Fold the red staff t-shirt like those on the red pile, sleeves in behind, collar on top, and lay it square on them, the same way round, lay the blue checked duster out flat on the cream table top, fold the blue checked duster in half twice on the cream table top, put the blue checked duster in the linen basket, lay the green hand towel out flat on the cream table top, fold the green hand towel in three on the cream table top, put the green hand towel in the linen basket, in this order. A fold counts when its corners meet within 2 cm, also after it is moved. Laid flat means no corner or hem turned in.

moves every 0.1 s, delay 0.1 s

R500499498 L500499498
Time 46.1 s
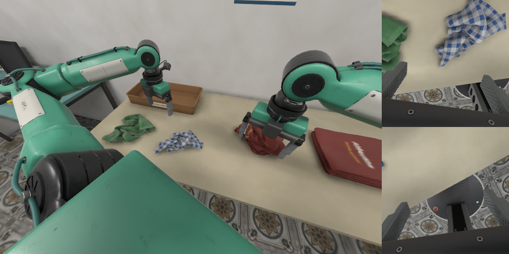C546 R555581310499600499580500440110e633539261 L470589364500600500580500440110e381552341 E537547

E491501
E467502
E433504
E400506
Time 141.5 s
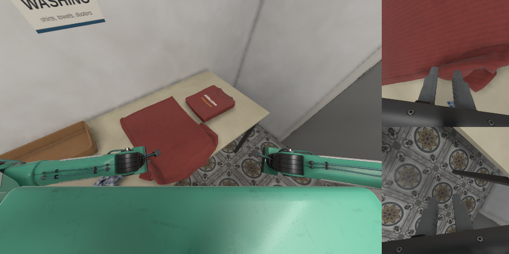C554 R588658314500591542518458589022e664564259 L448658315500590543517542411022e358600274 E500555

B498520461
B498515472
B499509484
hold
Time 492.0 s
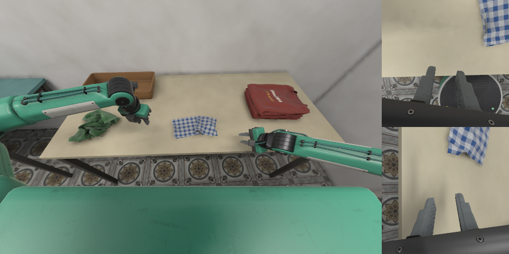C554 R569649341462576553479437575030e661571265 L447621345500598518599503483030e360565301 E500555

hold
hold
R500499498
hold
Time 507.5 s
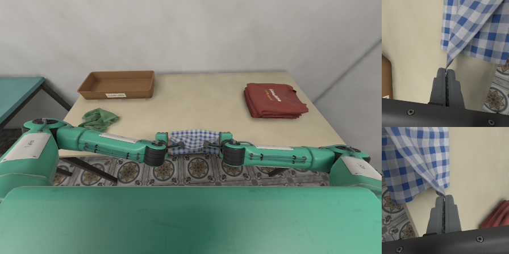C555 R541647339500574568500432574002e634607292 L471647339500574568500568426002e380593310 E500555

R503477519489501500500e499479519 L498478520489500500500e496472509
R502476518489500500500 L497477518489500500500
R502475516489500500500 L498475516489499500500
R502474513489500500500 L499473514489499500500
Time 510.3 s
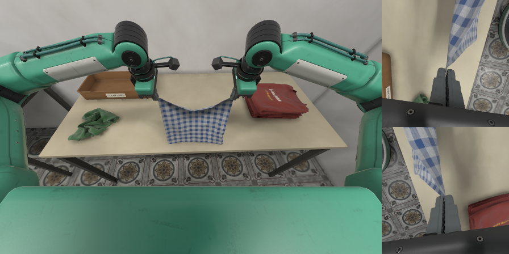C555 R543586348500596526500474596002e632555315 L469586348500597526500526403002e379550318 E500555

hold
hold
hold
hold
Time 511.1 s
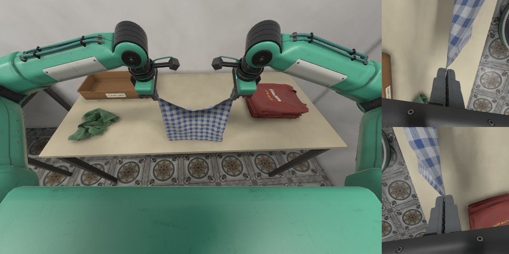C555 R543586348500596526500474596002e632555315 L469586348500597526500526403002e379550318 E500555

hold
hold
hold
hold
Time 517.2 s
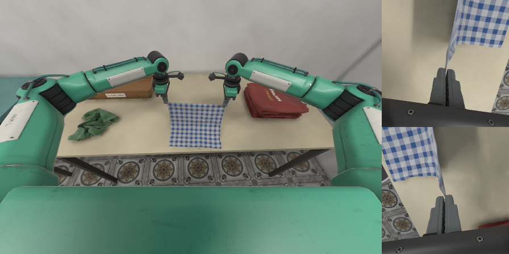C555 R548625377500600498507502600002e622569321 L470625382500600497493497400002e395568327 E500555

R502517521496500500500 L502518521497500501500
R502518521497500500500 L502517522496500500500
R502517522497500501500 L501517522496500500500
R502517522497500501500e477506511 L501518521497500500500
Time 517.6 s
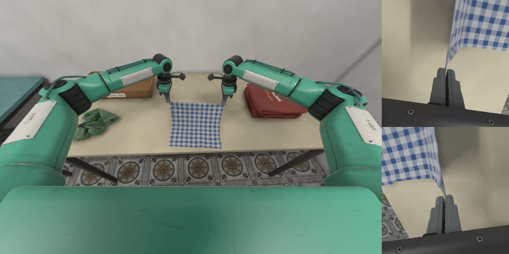C555 R548633387500600492507508599002e615572325 L471633392499600492493492401002e405572331 E500555

R502517522497500500500e474504512 L501518521497500500500
R501517521497500500500 L501517521497500500500
R501516519497500500500 L501516520498500501500
R502514518497500500500 L501515518498500501500
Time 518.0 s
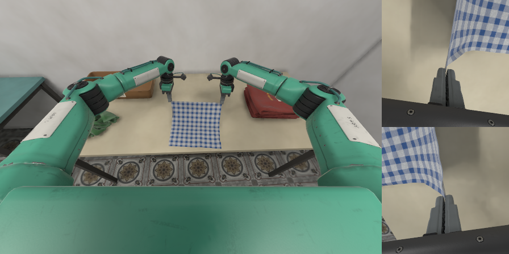C555 R549642397499599486507514599002e605575329 L471642402500599486493486401002e417575334 E500555

R501511515 L501511514498500500500
R500508510499500500500 L501507509499500500500
R500503504 L500503504
hold
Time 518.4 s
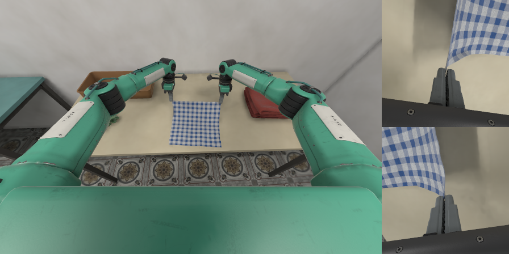C555 R549647404498598483507518598002e596577332 L472647409499598483493483402002e430577336 E500555

hold
hold
R500499499
hold
hold
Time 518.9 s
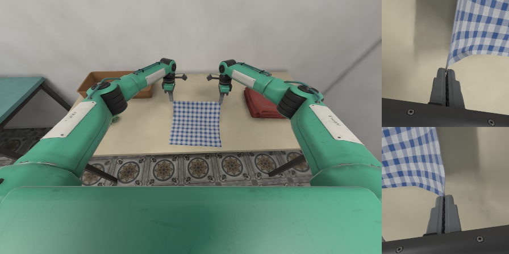C555 R550647404498598483507517598002e595577332 L472648410499599483493483402002e431577336 E500555

L499498497
hold
hold
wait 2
R500499492503500499500 L499499492503500500500
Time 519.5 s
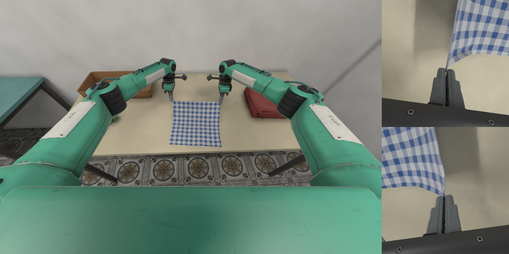C555 R550648404498598483507517598002e595577332 L472648409499599483493483402002e430577336 E500555

R499499485507500499500 L499498484507500500500
R499498477511500499500 L498498476510500500500e455501490
R499498472513500499500 L498498471512500499500e452499487
R499500470514499499500 L498500469514499499500
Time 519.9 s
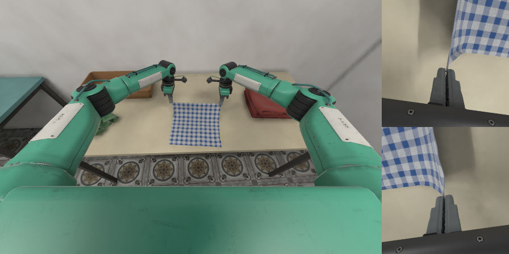C555 R549647399500600492507508599002e605577328 L471647404499600492493492401002e417577333 E500555

R499502471514499499500 L499502469515499499500
R499504471515499499500e527501483 L499504470515500499500
R499504471515500499500e524500484 L498505470515500499500
R499505471514500499500 L498505470515500499500
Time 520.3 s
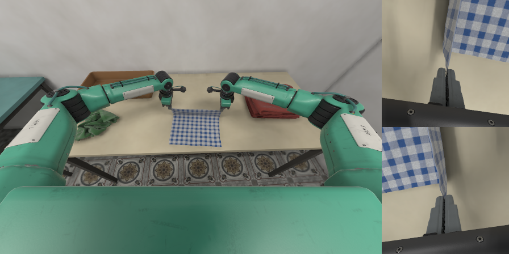C555 R549648387501599514506486599002e620578320 L471648391500599514494514401002e398578327 E500555

R498506472514499499500 L499506470514500499500
R498507472514499499500 L499508471514499499500
R499509472514500499500 L498508471514499499500
R499509472514500499500 L498508471513500499500
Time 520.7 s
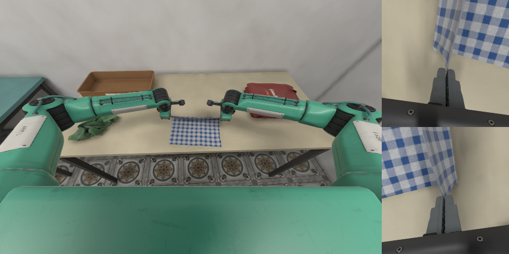C555 R548651375502594535505465593002e629580313 L470651379501593536495536407002e387581320 E500555

R499509472514499499500 L499509471513500499500
R498510472513499499500 L499510471513500499500
R499510473512499500500 L499511471513500500500
R499510474512500500500 L498511473512500500500e495516488
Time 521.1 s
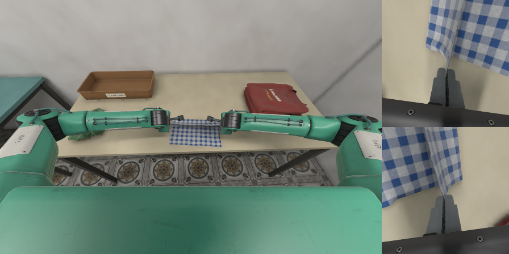C555 R548655363503584554504446584002e633586307 L470655366503585553496553416002e381587313 E500555

R499510477511500499500 L499510476511500500500e497514490
R499508481508500499500 L499507481509500500500
R499505486506500500500 L499505486506499500500
R499503492504500500500 L500503492503500499500
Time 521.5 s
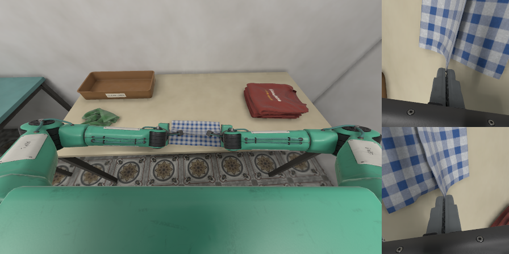C555 R548660354503575566503434575002e635593302 L469659356503575566496566425002e379594308 E500555

L500501497
hold
hold
R500499499
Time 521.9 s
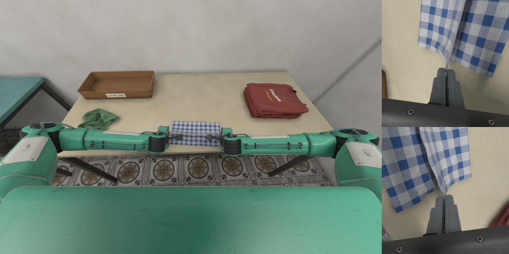C555 R547661352503573568503432573002e635595301 L469661354503573568497568427002e379595307 E500555

hold
hold
L500499500
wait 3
R500501496501500500500 L500501496501500500500
R500503492502500500500 L500503492503500500500
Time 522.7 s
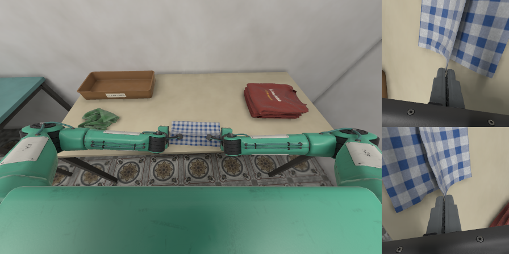C555 R547661352503573568503432573002e635595301 L469661355503573568497568427002e379595307 E500555

R500505487503500500500 L500505489504500500500
R500506485504500499500 L500506487504500500500
R499507484505500499500e498508497 L500507485504500500500
R499507485505500500500 L500507485505501500500
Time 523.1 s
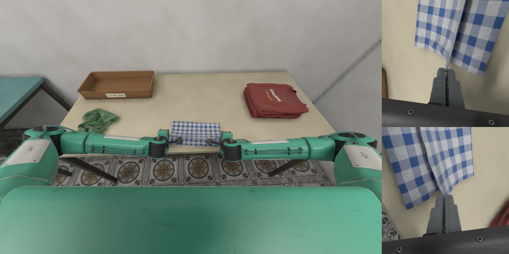C555 R548663347503570571503429570002e635598299 L469663351503570571497571430002e379599305 E500555

R499507485504501500500 L499507486504501500500
R500507486503501500500 L499507487504500500500
R500505489503500500500 L500505489
R500504493 L500503492502500500500
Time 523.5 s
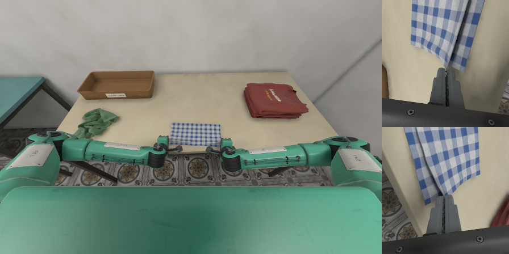C555 R547666341504566575504425566002e634601297 L469666345504566575497575434002e378603302 E500555

R500502496501500500500 L500502496
hold
L500499499
hold
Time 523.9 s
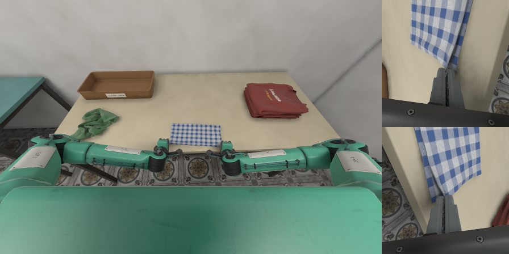C555 R547667339504565576504424564002e634603296 L469667343504564576497577436002e379604301 E500555

hold
R500499497 L500499498
R500499496 L500499496
R500499497
hold
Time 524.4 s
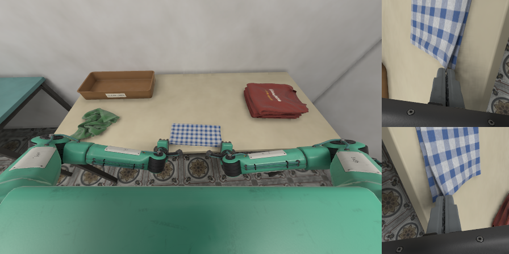C555 R547667339504565576504424564002e634603295 L469667342504564576497576436002e379604300 E500555

hold
R500499499501500500513 L500499500500500500512
hold
L500499499
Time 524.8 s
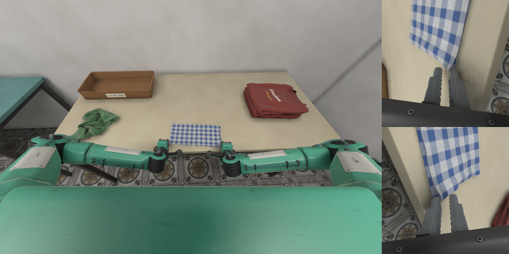C555 R547667338504564577504423564015e634603295 L469667342504565576497576436014e379604300 E500555

hold
hold
hold
R500498497 L500498497e500498502
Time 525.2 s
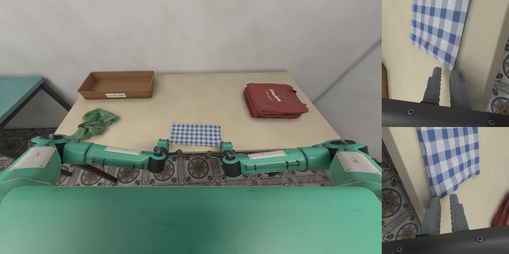C555 R547667338504564577504423564015e634603295 L469667342504565576497576436014e379604300 E500555

R500497494 L500497494e500498502
R500495491 L500495491
R500494489 L499494489
R499493489 L499494489
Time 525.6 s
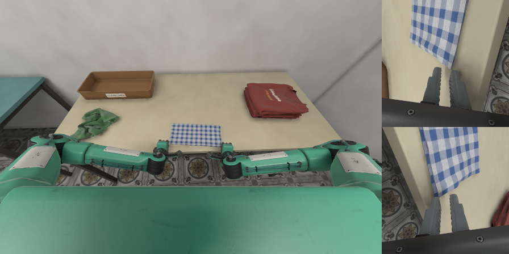C555 R547666336504564577504423564015e634603294 L469666340504565576497576436014e378604301 E500555

R499493490 L500493489
R500495492 L500494492
R500497494 L500496494
R500498496
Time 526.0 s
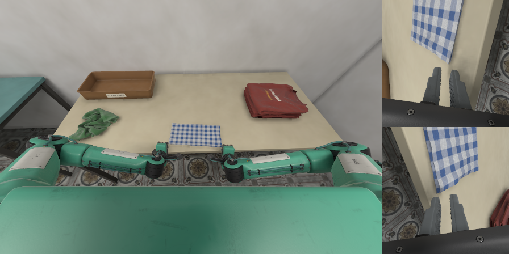C555 R547664332504564577504423564015e635604294 L469664336504565576497576436014e378604300 E500555

hold
hold
hold
R499498503499500500500 L502498503
R498498506498500500500 L504498506499500500500
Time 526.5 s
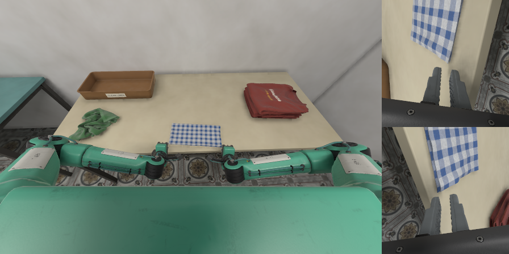C555 R547663332504564577504423564015e635604293 L469663336504565576497576436014e378604299 E500555

R497498510498501500500e497495509 L505498510498501500500
R497498513497501500500e496494510 L506498513497501500500
R497497514497501500500e497494509 L507497514497500500500
R497498513497500500500e497495508 L507497513497500500500
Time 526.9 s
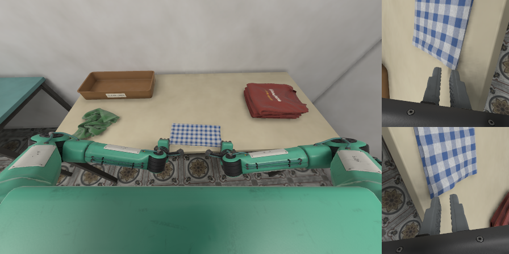C555 R546663337504567574504426567015e634602296 L472663341504567574496574433014e379603302 E500555

R497497513497500500500e497495508 L507498513497501500500
R497498513497501500500e496496508 L507498513497501500500
R497502512 L506502512
R498506510 L505506510
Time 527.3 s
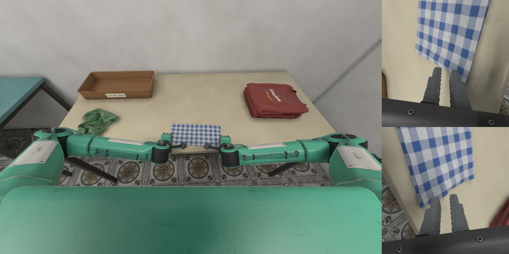C555 R545662343505570571505429570015e632600299 L475662347505570571495571430014e382601306 E500555

R499510506 L503510506
R499511503 L502510503
R499510501 L500509500
R499507500 L499506499e502499502
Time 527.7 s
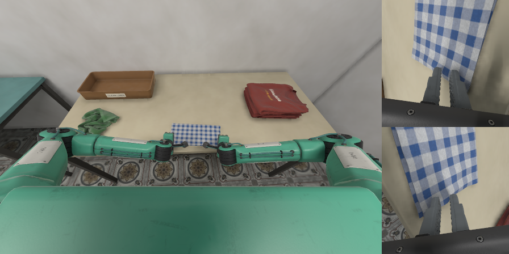C555 R544667346505570571505429570015e631601300 L476667350505570571495571430014e384603306 E500555

R500504499 Le501498503
hold
R500501499499500500500
hold
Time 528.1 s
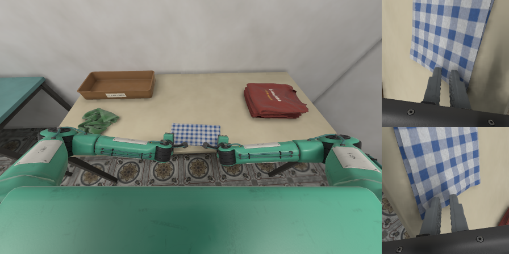C555 R544668346505570571505429570014e630602300 L476667350505570571495571430013e384603307 E500555

hold
R500501497 L500501499499501500500
R500501495500501500500 L500501498
R500502492 L500501496500501500500
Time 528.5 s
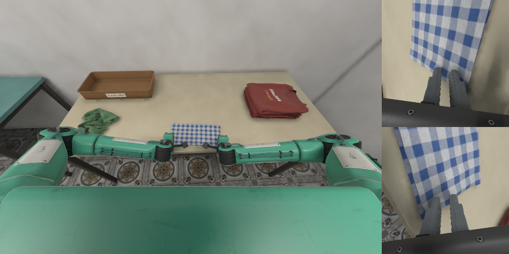C555 R544668346505570571505429570014e630602300 L476667350505570571495571430013e384602307 E500555

R500501490500502500500 L500501495500502500500
R501501489 L500501494
R501502489499502500500 L500501494499502500500
R501502489 L501501494
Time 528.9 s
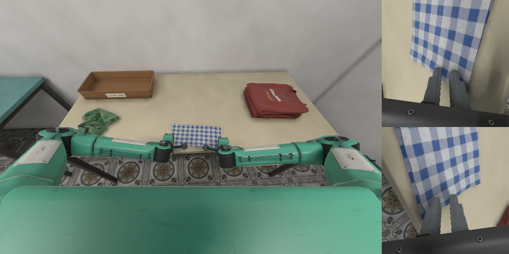C555 R544668342507570571507429570014e630604299 L476667348507570571494571430013e384602307 E500555

R500501489499502500500e498501500 L501501494500502500500
R500501490 L501501494
R500502491 L500501495499501501500
R501502492500501500500 L500501495499501501500
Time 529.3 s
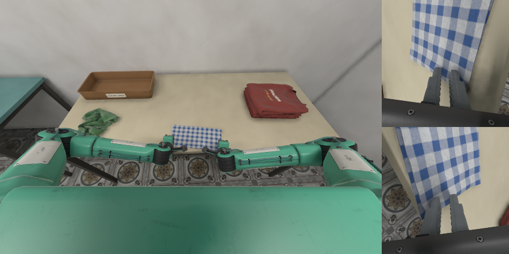C555 R544668339508570571508429570014e630605299 L477668346509570571492571430013e383603306 E500555

R501502493
R501502495499501500500
hold
hold
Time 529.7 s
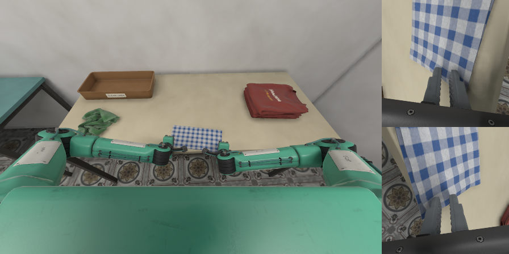C555 R544668337509570571509429570014e630606298 L477668346509570571491571430013e383603306 E500555

R500496498 L500496498
R500491498 L500491498
R500488499 L500487499
R500487499 L500487499
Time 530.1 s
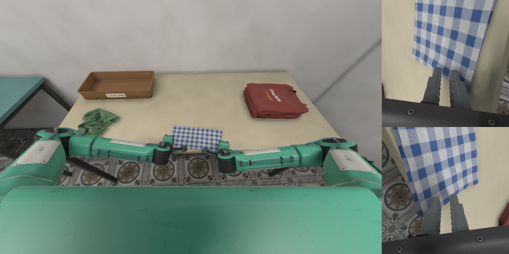C555 R544666337509571570509429570015e630605298 L477666345509571570491571430014e383602306 E500555

R500491499 L499492499
hold
hold
hold
R500499497501500500510 L505496500498503502515
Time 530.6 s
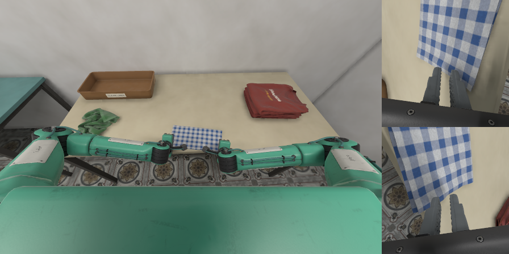C555 R544663337509571570509429570015e630604298 L476663345509571570491571430014e382601306 E500555

R501498494502500500500 L510492502495505504500
R502497492503500500500 L515488504493507507500
R502496490504500499500 L519485504491509509500
R501497490505500499500 L520484504490510509500
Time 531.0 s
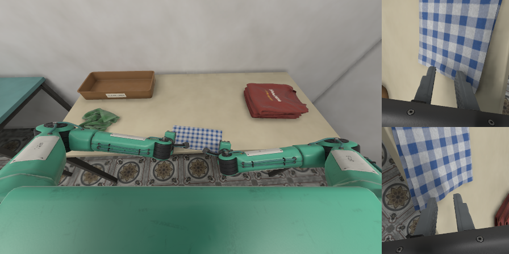C555 R545663335509569572509428568025e631605297 L480660346509575565482565427029e385598311 E500555

R501498490505500499500e499503499 L520485504490510509500e521478525
R501499490504500499500e499502500 L520488504491511508500
R500500492503500500500 L522491504492513507500
R500501493503500500500 L522494505492514507500
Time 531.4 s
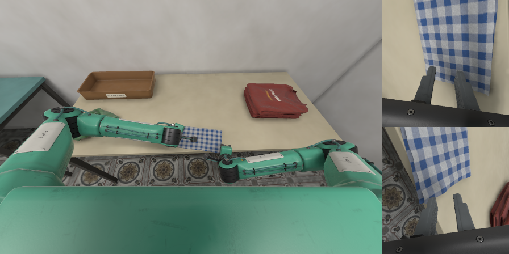C555 R545662331510564576508423563025e630606296 L489654348507585552462551423029e394589321 E500555

R501502493 L522495506493514506500
R501503493502500499500 L522495506493514506500
R500503493503500499500 L523495505493514506500
R500502494503500500500 L523495505493514506500
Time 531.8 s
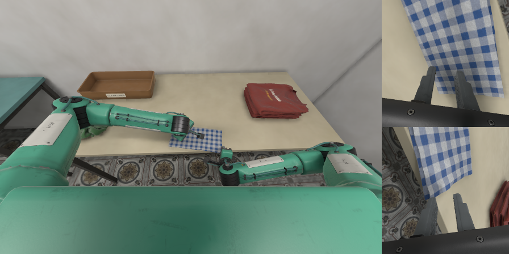C555 R546663328510561578508421561025e630608295 L498652351508591541442538428029e403583328 E500555

R501502494503500500500 L522495506493514506500
R501503493503500499500 L521495506493514506500
R500503493503500499500 L521495505493514506500
R500502493502500500500 L521496505493513506500
